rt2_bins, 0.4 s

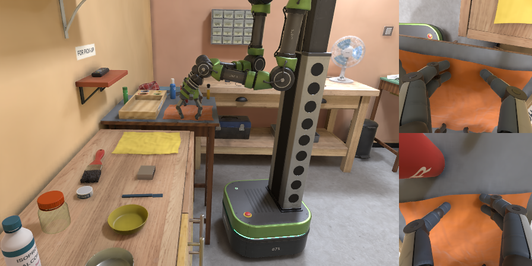R 459 -115 858, -4 -9 -99, -99 15 2, 53, tips 0 -36 145, 12 33 147, -12 36 147. L 489 99 857, 0 0 -100, 100 -7 0, 53, tips 0 35 146, 12 -36 147, -12 -34 147. Base. Camera 596 1343 1280, -12 -92 -38, -99 12 2

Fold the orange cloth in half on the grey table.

0 128 128 128 127 129 128 202 128 135 128 128 118 128 128 136 128 128 128 129 128 129 129 165 128 136 128 128 121 128 128 138 128 128 128 128
